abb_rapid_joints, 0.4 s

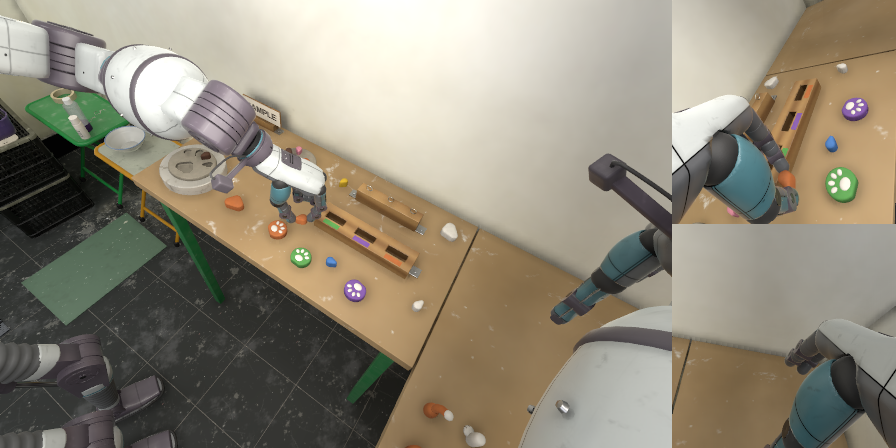R joints 81 46 -47 78 54 -72 21, 894 -395 267, 0 1 -100, 100 1 0, 119, tips 21 -14 152, 30 130 154, 6 130 155. L joints 66 34 -65 113 30 -74 48, 659 -1 90, 1 -1 -100, -93 36 -1, 8, tips 21 -39 153, 23 -79 154, 9 -55 79. Torso joints 509. Base. Camera 487 -366 610, 35 48 -80, 87 -49 8
T_ROB_R: MoveAbsJ [81.0,46.4,-46.6,78.1,53.5,-71.5,20.5], vmax, fine, tool0;
T_ROB_R: g_MoveTo 119.0;
T_ROB_R: Set_thumb [21.3,-13.6,151.9];
T_ROB_R: Set_index [29.9,129.6,153.6];
T_ROB_R: Set_middle [5.8,130.3,154.5];
T_ROB_L: MoveAbsJ [66.4,34.4,-65.2,112.7,30.0,-74.4,48.1], vmax, fine, tool0;
T_ROB_L: g_MoveTo 8.1;
T_ROB_L: Set_thumb [21.3,-38.6,152.9];
T_ROB_L: Set_index [23.3,-79.2,154.4];
T_ROB_L: Set_middle [9.0,-54.9,79.0];
Set_torso [508.9];
Set_base [0.0,0.0,0.0];

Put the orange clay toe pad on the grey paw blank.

T_ROB_R: MoveAbsJ [81.0,46.4,-46.7,78.2,53.5,-71.6,20.6], vmax, fine, tool0;
T_ROB_R: Set_thumb [21.2,-13.5,151.9];
T_ROB_R: Set_index [30.0,129.5,153.6];
T_ROB_L: MoveAbsJ [60.9,43.1,-61.6,121.6,24.8,-82.8,62.5], vmax, fine, tool0;
T_ROB_L: g_MoveTo 0.0;
T_ROB_L: Set_thumb [22.5,-46.2,151.1];
T_ROB_L: Set_index [24.3,-71.2,152.4];
T_ROB_L: Set_middle [9.0,-54.9,78.9];
Set_base [0.2,0.0,0.0];
